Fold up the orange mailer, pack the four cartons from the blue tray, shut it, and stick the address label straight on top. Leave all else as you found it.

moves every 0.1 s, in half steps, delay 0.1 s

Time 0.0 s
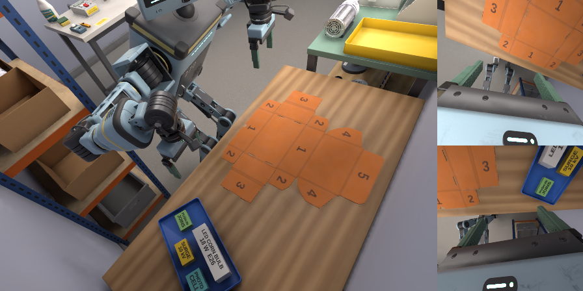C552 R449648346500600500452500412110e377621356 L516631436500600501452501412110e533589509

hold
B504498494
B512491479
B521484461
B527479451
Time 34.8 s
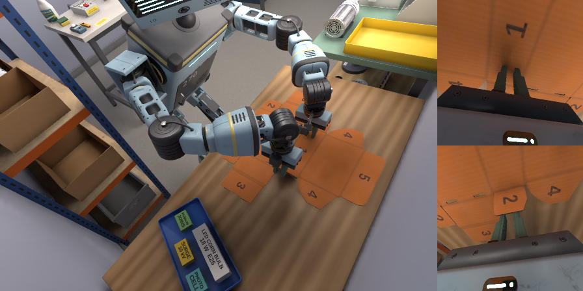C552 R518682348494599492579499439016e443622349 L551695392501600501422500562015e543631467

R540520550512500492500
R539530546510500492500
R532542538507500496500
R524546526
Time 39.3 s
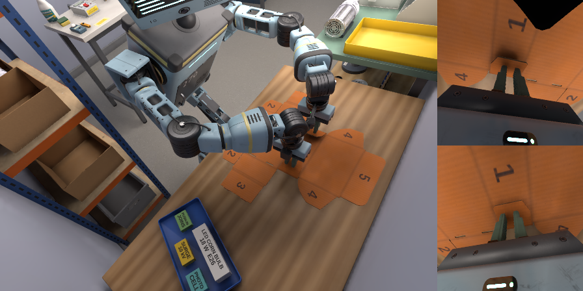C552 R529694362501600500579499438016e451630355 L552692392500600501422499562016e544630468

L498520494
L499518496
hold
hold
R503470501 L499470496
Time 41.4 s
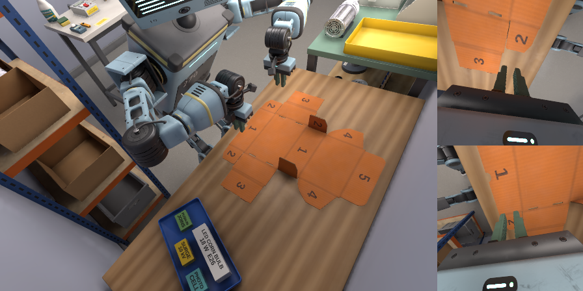C552 R487675394501600500579500438016e428618343 L532674448506600508422500563016e562616513

hold
hold
hold
hold
R503544503 L501544502
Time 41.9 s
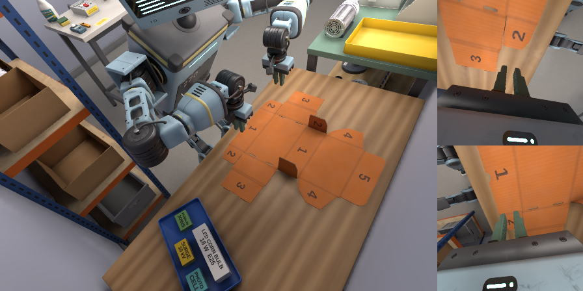C552 R487675394500600500579500438016e428618343 L531674450507599509422500563016e562616513

R504584505 L499588504
R503590503 L501594504
R503574501 L501576502e502532499
R501552502e505522502 L498554501
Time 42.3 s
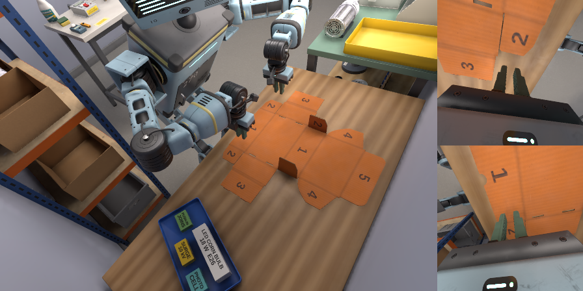C552 R488689395500600500579500438016e429626343 L531688450506599509422499563016e563624513

R500530500 L498532501
R502512499 L500514500
R500510500
hold
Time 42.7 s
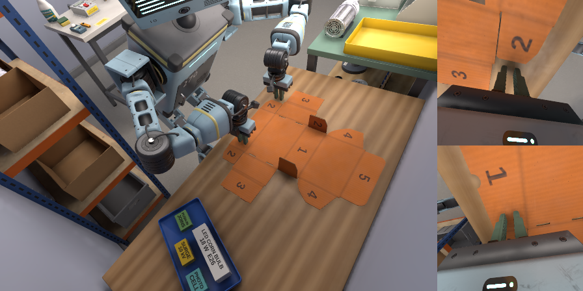C552 R488695395501600500579499439016e430629343 L531696450507599508422500563015e563627513

L501510502
L500508500
R500514500 L494506494
R500516500 L489502487
L485502480
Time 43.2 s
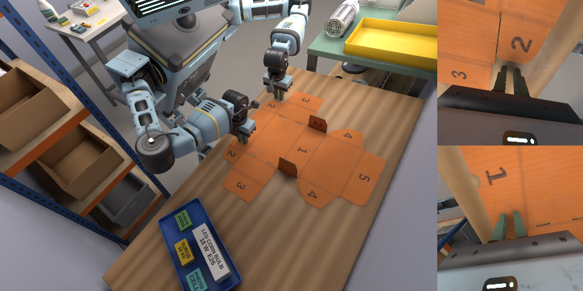C552 R488695395501600500579499439016e430629343 L530696450507599509422500563016e562627511

L485502480
L489502487
L492500490
L493496492
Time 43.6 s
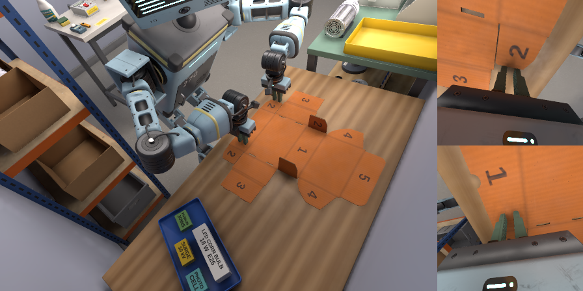C552 R488695395500600500579499439016e430629343 L529696448507599510422500562016e562627508

L493492492
L495486491
L494484489
L492482490
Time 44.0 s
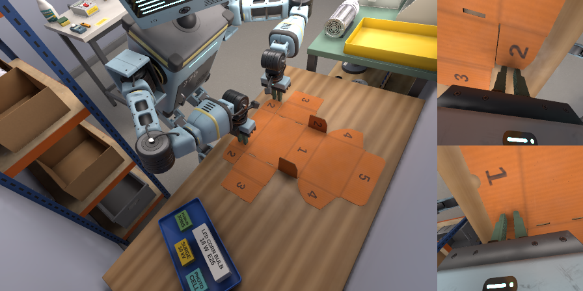C552 R488695395500600500579499439016e430629343 L528694448508599510422500562016e562627508

L492478488
L488476485
L487474481
L484472478
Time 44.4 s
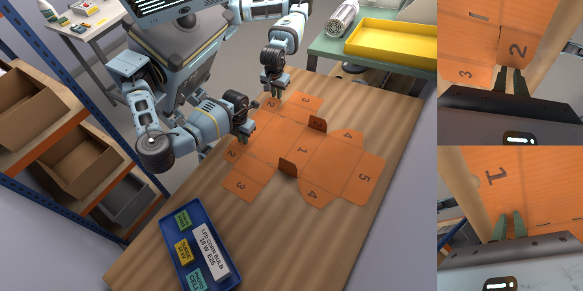C552 R488695395500600499579499439016e430629343 L527688447508599510422500562016e562624506

L478470472
L471476464
L467484459497500503500
L462498452494500506500
